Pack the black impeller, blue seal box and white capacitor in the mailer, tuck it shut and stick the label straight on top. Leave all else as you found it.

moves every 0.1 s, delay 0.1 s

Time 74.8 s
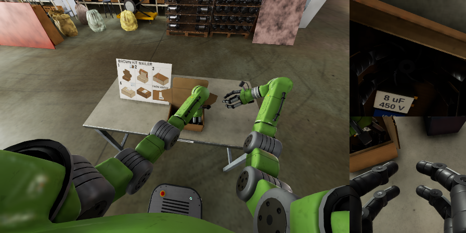C554 R584632379439573532547500588022t518481646i518519646m482519646r482481646e584605293 L537670369500600500516500401043t518529647i518471646m482467647r482528647e492604305

R484496502 L498458497m500504499r500500499
L497455495t500497500i500502500r500496499
L492457495500500499500t500491500i500505500m500508500r500492500
L484462496500500497500t500495500m500512500r500490500
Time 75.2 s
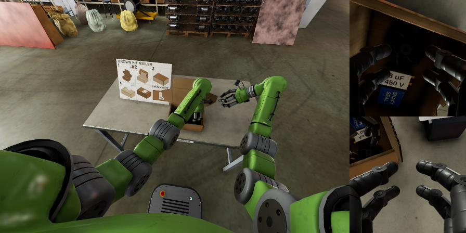C554 R579632380441573533549500587022t518481646i518519646m482519646r482481646e582607293 L537654368501600501516501401041t518529647i518472646m482469647r482529646e492600304

L469472500500500494500t500495500i500505500r500495500
R498499499 L455482504501499491500t500496500i500505500m500505500r500496500
L447487505501499489500i500505500m500503500r500498500
L445488505501500488500t500495498i500506498m500507498r500492498
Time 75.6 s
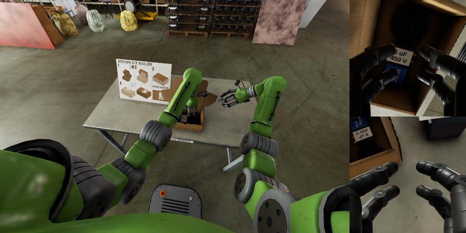C554 R578632380440573533548500587022t518481646i518519646m482519646r482481646e581607293 L525642368510599503516501401028t518521647i518478646m482479647r482521647e482600301

L447489505501500488500t500499500i500501500m500502500r500499500e465509493
L448489505501499489500e468508495
L447489505501499489500i500499501e469504496
L447489505502500488500e470502498
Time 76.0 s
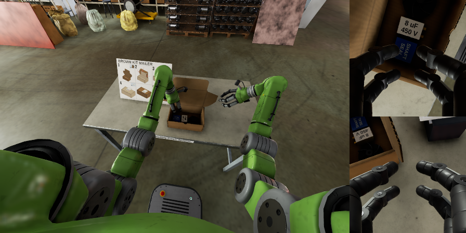C554 R579631380441573533549500587022t518481646i518519646m482519646r482481646e582606293 L503636371527596506517501401022t518518646i518481646m482482646r482518646e467603297

L448490505502500488500m500499500e471501500
L450490507501499489500
L456491511501499489500
L463494516502500489500
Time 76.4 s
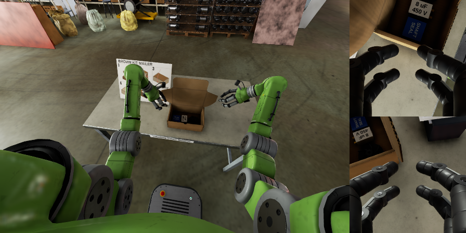C554 R579631380441573533549500587022t518481646i518519646m482519646r482481646e582607293 L481632374544589509518500402022t518519647i518481646m482481647r482519646e454604296

L474497525502500488500
L486499533502499488500
L497502541503499489500
L504504543503499490500
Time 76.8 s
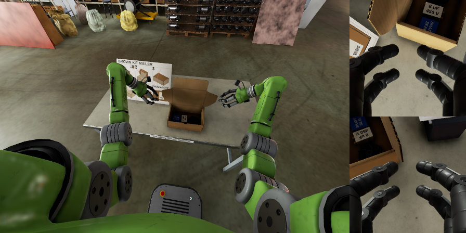C554 R579631380441573533549500587022t518481646i518519646m482519646r482481646e582607293 L470630385560580510518499402022t518519647i518481646m482481647r482519646e446601305

L504503528502499494500
hold
hold
hold
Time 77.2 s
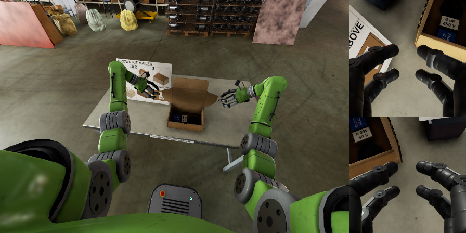C555 R579632380441573533549500587022t518481646i518519646m482519646r482481646e582607292 L471632396567573512518499402022t518519647i518481646m482481647r482519647e443597313

L501499499501499500500
hold
hold
R499500500
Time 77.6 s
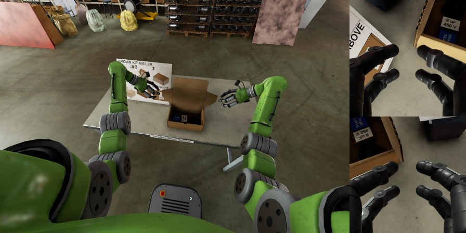C554 R579631380441573533549500587022t518481646i518519646m482519646r482481646e582607293 L471631397567573513519500402022t518519647i518481646m482481647r482519647e443598314

hold
hold
hold
R489499500 L510499496
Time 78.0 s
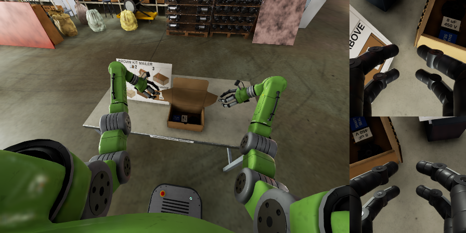C554 R579632380441573533549500587022t518481646i518519646m482519646r482481646e582607293 L471632397567573513519500402022t518519647i518481646m482481647r482519647e443598313

R479499502t500502500i500497500m500498500r500502500 L520500494t500497500i500502500m500503500r500497500
R477499502t500505500i500495500m500495500r500504500 L522500494t500495500i500505500m500505500r500495500
R480500501r500505500 L519499495t500495500
R488499500t500505500i500495500m500495500r500505500 L512499496t500495500i500505500m500505500r500495500
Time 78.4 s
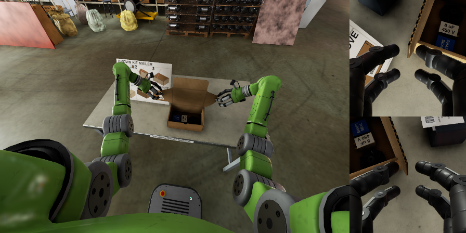C554 R572632381441573533549500587018t518483646i518517647m482517646r482482646e578608293 L478632395567573513519500402018t518516647i518482646m482483647r482517647e447600311

R496499499t500505500i500495500m500495500r500505500 Lt500495500i500505500m500505500r500495500
R499499499t500505500i500495500m500495500r500505500 Lt500495500i500505500m500505500r500495500
Rt500505500i500495500m500495500r500505500 L500499499t500495500i500505500m500505500r500495500
Rt500505500i500495500m500495500r500505500 Lt500495500i500505500m500505500r500495500
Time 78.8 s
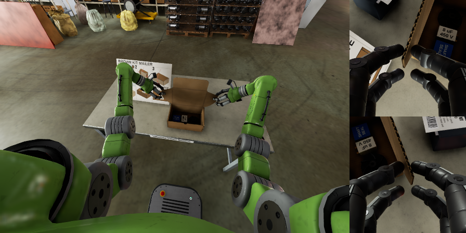C554 R569632381441573533549500587005t518489646i518511647m482511647r482488647e577609293 L481632395567573513519500402006t518510647i518488647m482489647r482511647e448601311

Rt500505500i500495500m500495500r500505500 Lt500497500i500505500m500505500r500495500
Rt500499500i500500499m500495500r500505500 Lt500495498i500507497m500506497r500494497
Rt500506497i500490495m500493496r500507496 Lt500485491i500522487m500520488r500480488
Rt500517491i500475486m500478487r500522487 Lt500475484i500535476m500532477r500468477
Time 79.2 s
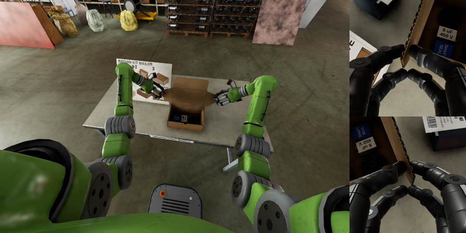C554 R569632382441573533549500587001t518492647i518509648m482507647r482493647e577609293 L481632395567573513519500402001t518507647i518491647m482493647r482507647e448600311

Rt500526485i500465477m500468477r500532477 Lt500473482i500538473m500535474r500465474
Rr500531479 Li500537474
R500498498t500526483i500463474m500466475r500534476 L500498498m500534476r500466476
Rt500526483i500462473m500465475r500534475 Lt501475484
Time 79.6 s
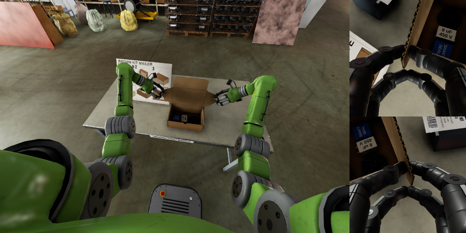C554 R569632381441573533548500588000t518494646i518507646m482505645r482495645e577609292 L481632395567573513519500402000t518505645i518492646m482495645r482505645e448601311

R500498498
hold
hold
R497499491499508500500 L500499491500492501500e503513487
R494499484499516499500 L501499483499484502500e506522472
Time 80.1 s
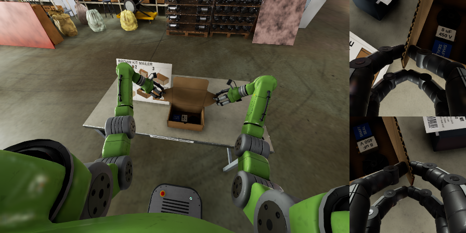C554 R569632381441573533548500587000t518495646i518507646m482504645r482495645e577609292 L481632395567573513519500402000t518505645i518492646m482495645r482505645e448601311

R492498480499518498500 L502498479499481502500e507523468
R491498481498518498500 L503498480499481502500
R489499485498519498500 L505499482499481502500
R488500487498519498500 L508500484499482502500
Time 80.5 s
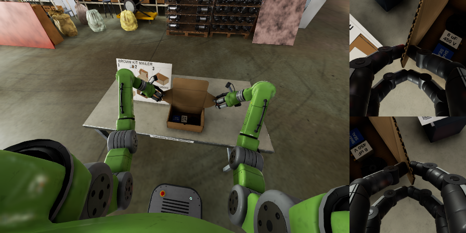C554 R566631375453576545569500572000t518495645i518508646m482504645r482495645e571617282 L481631388559576529544500410000t518505645i518492646m482495645r482505645e451610298

R486500488498518499500 L510501484499482501500
R485500488499518500500 L511500484499481501500
R483501488500519500500 L511501483499481500500
R483502489500519500500 L512502484500482500500
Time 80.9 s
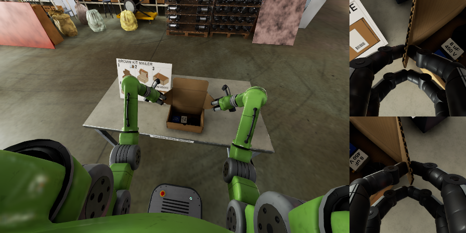C554 R562631370469578555587500550000t518495645i518508646m482504645r482495645e563623272 L484631382546577543568501427000t519505645i518492646m482495645r482505645e455615284

R482503490502518500500 L514503485501482499500
R481504491504518501500 L515505486503482498500
R481506492505518501500 L515506487505482497500
R481507493506517501500 L516507487506483497500
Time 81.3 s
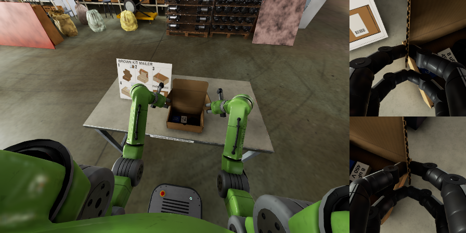C554 R555632366485575564597499523000t519495645i518507646m482504645r482495645e556628262 L489632376534576556586501448000t519505645i518493645m482495645r482505645e458620273

R481508495508516501500 L516508489507484497500
R482509496510515501500 L515509491509485496500
R485512494512512500500 L512512490512488496500
R488516492513509499500 L509516488513491497500
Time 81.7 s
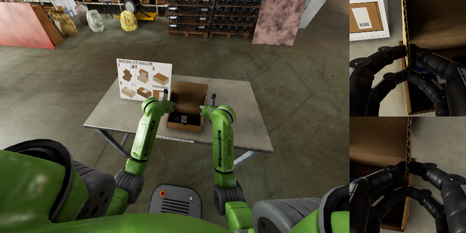C554 R549634364502567574600500498000t519495645i518507645m482504645r482495645e552633252 L495634372521567571596500471000t520505645i518493645m482495645r482505645e459625262

R492520489514505499500 L504520487513495497500
R497523488514501499500t499520489i500471483m500473483r500527483 L499523487514499497500
R502524488513497498500t500507497i500489496m500490496r500510496 L495524488513503497500
R504523489511495498500t500499500i500500501m500501500r500499500 L493523491511504498500
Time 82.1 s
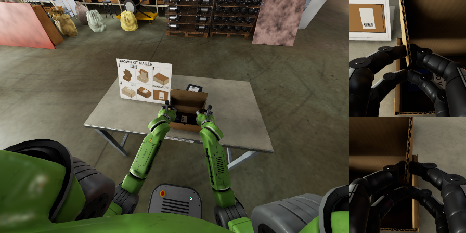C554 R546640360510550586599501489000t519494646i518507645m482504645r482495645e554638236 L496641368517550585598500480000t520505645i518493645m482495645r482505645e453630248

R503516494506497499500i500501500r500499500 L495516495507503499500
R501508499502499500500t500499499i500502499m500501499r500499499 Lt498475484i501536475
R500503501t500498499i500501499m500501499r500499499 Li501536475
Rt500494500i500505500m500506500r500495500 Li502536475
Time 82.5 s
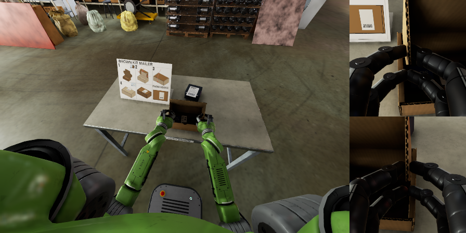C554 R547646357507541591600500493001t519493646i518510646m482507645r482492645e555639226 L494646365522540589597500476000t519505646i518493645m482495645r482505645e450632240

Rt499489501i500511500m500511501r500490501 L500503500i502536475
Ri500511500m500511501r500490501 Li502536476
Ri500506500m500508501r500492501 Li502536476
R501501501t500498500 Li502536476
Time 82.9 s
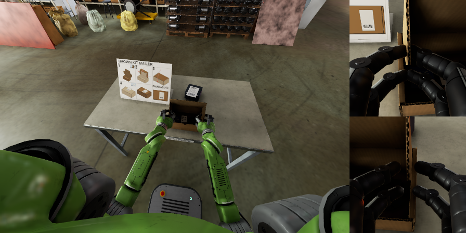C554 R547646357506541591600500493019t519483646i518518646m482515646r482485646e555639226 L494646365522539589597500476000t519505646i518493645m482495645r482505645e450632239

Rt500499500 Li502536475
Li502536475
Li502536476
Li502536476
R499496494t500497500i500502500m500503500r500497500e501503496 Li502536476e500499501
R499489485500499499500 Li502536476
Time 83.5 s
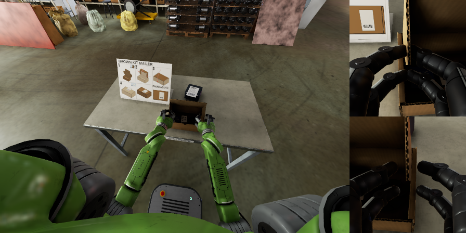C554 R547647357506541591600500493023t519481647i518520646m482519646r482481646e555639226 L494646365522539589597500476000t519505646i518493645m482495645r482505645e450632239

R496482480499497495500t500498500 Li502536476
R492476480496493489500 Li502536476
R490473481494490484500 Li502536476
R488472482493487481500 Li502536476
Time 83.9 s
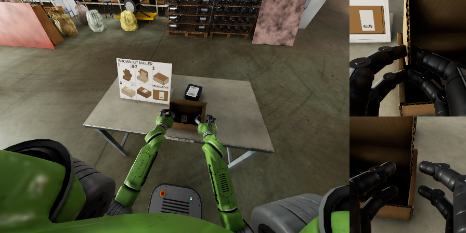C554 R545639350505543590600492498028t519478647i518522646m482522646r482478646e556637222 L494645365522539589597500476000t519505646i518493645m482495645r482505645e450631239

R487472485493486479500 Li502536476
R485472487493486478500 Li502536476
R484473491493487479500 Li502536476
R483473496493487479500 Li502536476
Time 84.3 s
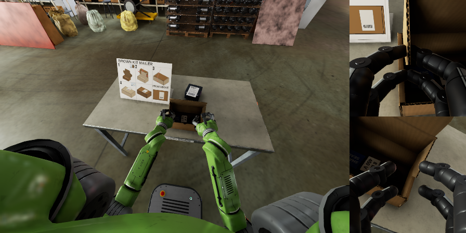C554 R540627342502550586591463520028t519478647i518522646m482522646r482478646e557635225 L494645365522539589597500476000t519505646i518493645m482495645r482505645e450631239

R482475501492486478500 Li503536476
R480477506492486479500e483491542 Li503536476
R479478510492486479500e480489544 Lt499474484i503536476e501502501
R478479514493487479500e477486544 Li503536476
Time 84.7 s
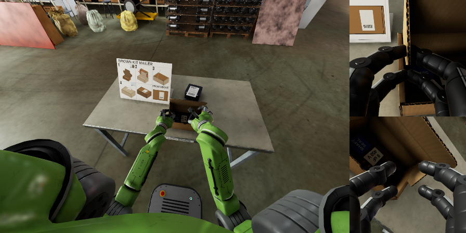C554 R532617342503559581569440541028t519478647i518522646m482522646r482478646e553632240 L494645365522539589597500476000t519505646i518493645m482495645r482505645e450631239

R477479516493487479500 Li503536476
R476480518492486480500 Li503535476
R476480519492486480500 Li503535476
R476480519493487479500 Li503535476
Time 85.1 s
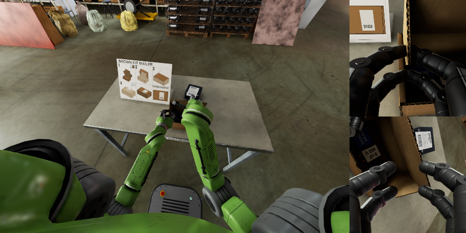C554 R522609349507566575537429560028t519478647i518522646m482522646r482478646e542625258 L494646365522539589597500476000t519505646i518493645m482495645r482505645e450632239

R482484514495490484500 Li503535476
R492492506498495493500 Li503535476
R499498500 Li503535476
Li503535476
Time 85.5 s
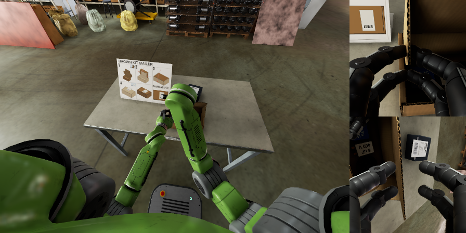C554 R515603355512570571511428569028t519478647i518522646m482522646r482478646e534617268 L494646365522539589597500476000t519505646i518493645m482495645r482505645e450632239

Li503535476
Lt499474483i503535476
R501501500 Li503535476
R502508504500501500500 Li503535476
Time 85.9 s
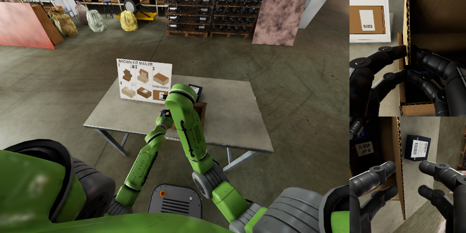C554 R514603355512570571511428569028t519478647i518522646m482522646r482478646e534617268 L494646365522539589597500476000t519505646i518493645m482495645r482505645e450632239

R503516509500503500500t500503500i500499500m500498500r500502500 Li503535476
R503517510t500505500i500496500m500496500r500504500 Li503535476
R503513508t500505500m500496500r500504500 Li503535476
R502508504t500505500m500496500r500504500 Li503535476
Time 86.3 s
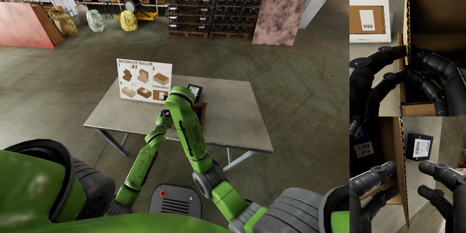C554 R515608358514570570513428568025t519481647i518521646m482521646r482479646e535619268 L494646365522539589597500476000t519505646i518493645m482495645r482505645e450632239

R501504502t500505500i500496500m500496500r500504500 Li503535476
R501503501t500505500m500496500r500504500 Li503535476
R501503501t500505500i500496500m500496500r500504500 Lt499480488i503528483m500527483r500473483
R501503501t500505500i500496500m500496500r500504500 Lt500493497i501510496m500510496r500490496
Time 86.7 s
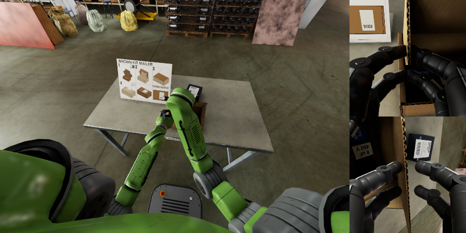C554 R516611360514570571513428568014t519487647i518517646m482516646r482484646e536620268 L494646365522539589597500476000t519505646i518493645m482495645r482505645e450632239

R501502501t500499500m500496500r500504500 Lt500501500i500500501m500499500r500501500
R501501501t500498499i500496500m500496500r500504500 Lt500501500i500499500
Rt500498500i500496501m500496500r500504500 Lt500502499i500499499m500499499r500501499
Rm500495500r500504500 Lt500502499i500499499m500499499r500501499
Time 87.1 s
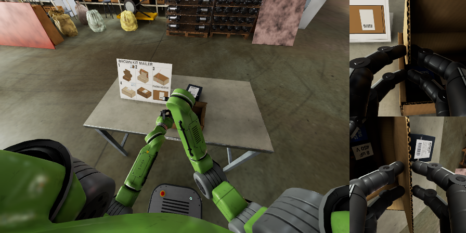C554 R516612360514570571513428568008t519488646i518513646m482511646r482488646e536621268 L494646365522540589597500476000t519507646i518491646m482493645r482507645e450632239

Rt500499500i500496500m500495500r500505500 Lt500506500i500495500m500495500r500505500
Ri500494500m500499500r500505500 Lt500511501i500489500m500489501r500511501
Rt500503499i500496498m500496498r500503498 Li500487501
R501499498t500512496i500484492m500483492r500515492 Li500493500m500492501r500508501
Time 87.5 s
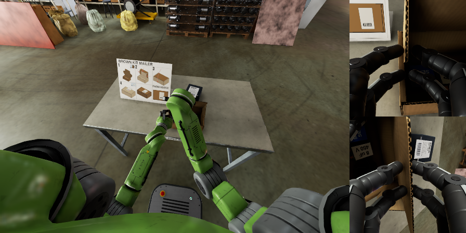C554 R516612360514570571513428568005t519487646i518508647m482509647r482492647e536621268 L494647365522540589597500476012t519513646i518486646m482489645r482511645e450632239

R501499497t500521490i500472482m500470482r500528482 L501500499i500499501m500496501r500504501
Rt500526485i500464474m500462473r500537473
Rt500524485 Lt500501500
Ri500466475 L501499499m500499500r500501500
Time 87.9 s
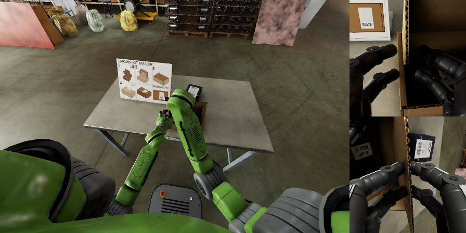C554 R516612360514570570513428568000t519492645i518505645m482506646r482494645e536621267 L494647365522540589597500476024t519519646i518479647m482481646r482519646e450632239

Rr500535475
L499495494t500502500i500498500m500497500r500503500
L495487484
L488477481500499500500
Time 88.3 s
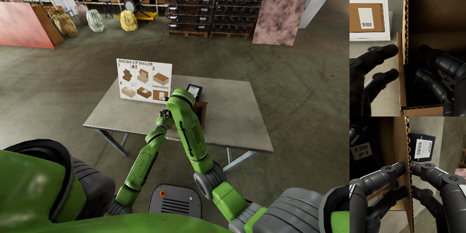C554 R516612360514570570513428569000t518493645i518505645m482506646r482494645e536621267 L494646364522540589597500476025t519520646i518480647m482480646r482520646e449632238

L477467485499498500500
R500502497502500500500 L472463495497497501500t500495500i500505500m500505500r500495500
R499505493506500499500 L473466505495498502500
R498510488510500498500 L481474517491500503500i500505500m500505500r500495500e517496531
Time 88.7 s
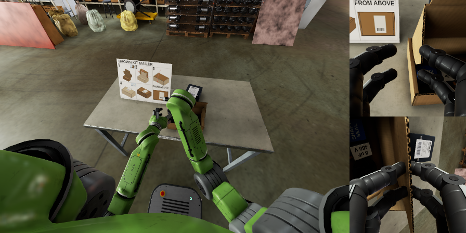C554 R516612360514569571513428568000t518493645i518505645m482506646r482494645e536621267 L486634359519542589598500479026t519521646i518479647m482479647r482521647e449628233

R497516483515500497500 L490484530485502504500i500504499m500503499r500497499e518494555
R497520480518500497500 L497493542481504506500t500491497i500513495m500513495r500487495e517487575
R497522480518500497500 L503499551477506507500t500499499i500503499m500503499r500497499e516476587
R497524482518500496500 L507503553477507507500t500494498i500509497m500509497r500491497e514469588
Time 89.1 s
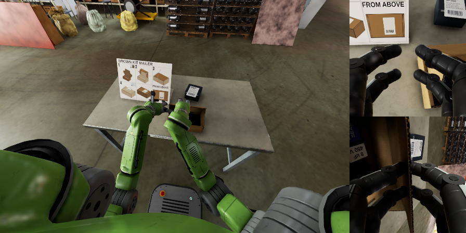C554 R515617354516553583510415552000t518493644i518505645m482506646r482494645e542631253 L480627371519560578597501475013t519515646i518486646m482486645r482514645e456624255

R497526482518500496500e516510478 L511505551480508506500t500503502i500495503m500495503r500505503e512467580
R497528482518500496500e529512469 L515509544486511505500i500495502e506481542
R498528483519499497500 L521511535493514504500
R498529484518499496500 L528515526500517502500
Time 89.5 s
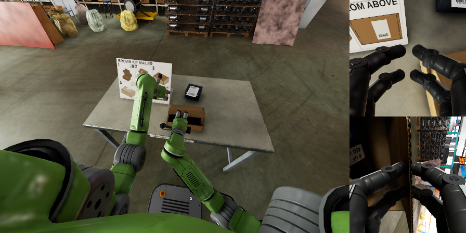C554 R513626346519529594506404528000t519493644i518505645m482506646r482494645e553637238 L485630392521581555593501462010t519514646i518488646m482487646r482513646e461611288

R498529486517500496500 L534518520507520500500
R498523489513499497500 L537521514512522498500
R498511494507499498500 L538522512515523497500
R499503498 L538523511516523496500
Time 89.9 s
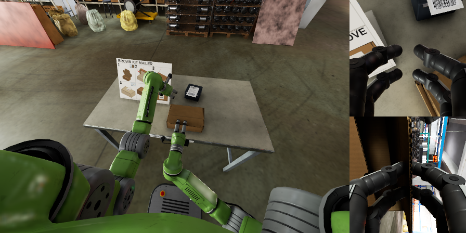C554 R512637341519506598501400505000t519493644i518505645m482506646r482494645e561640232 L499637402535578551578506437014t519515647i518485646m482485647r482515647e463610297

L539523511516523496500
L539523511516523496500
L539523511515524496500
L534521508514521496500
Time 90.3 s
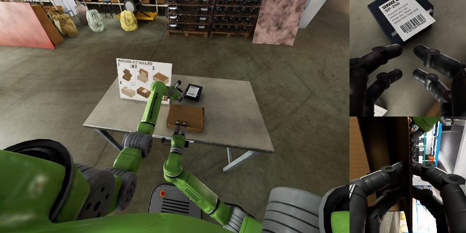C554 R512637340519504598501400504000t519493644i518506645m482506646r482494645e561640232 L516646407557565551552519417014t519515647i518485646m482485647r482515647e465615300

L526518503511516497500
Rt500522487i500465474m500463472r500535476 L516515495507510498500
L505510489504504499500
L499507488
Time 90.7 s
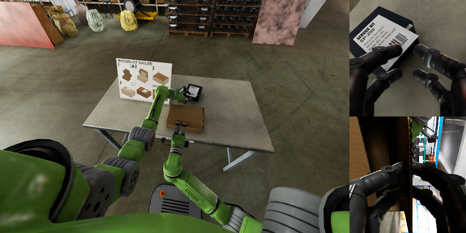C554 R512638340519504598501400504000t519493644i518506645m482506646r482494645e561640231 L528653409571555544531530410014t519515647i518485646m482485647r482515647e467616306

hold
hold
hold
L500500499
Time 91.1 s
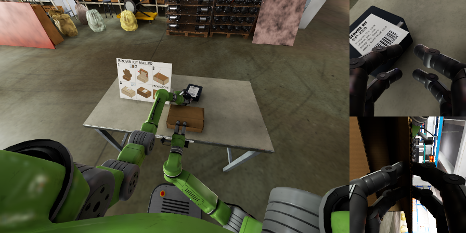C554 R512637340519504598501400504000t519493644i518505645m482506646r482494645e561640232 L528655407572554544531532410014t519515647i518485646m482485647r482515647e467618304

hold
R501498504503500499500
R503496512509500498500
R504496519512500497500
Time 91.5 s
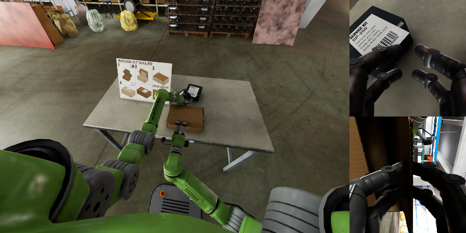C554 R512637342519500598500400500000t519493644i518506645m482506646r482494645e561640232 L528654407572554544531532410014t519515647i518485646m482485647r482513646e467618304

R504500523511500497500
R505503527510500498500t500522487i500465475m500464474r500535475 Lr500507501
R506505528509500498500 Lr500510502
R505505522t500512493i500481490m500481490r500521489 Lr500510501
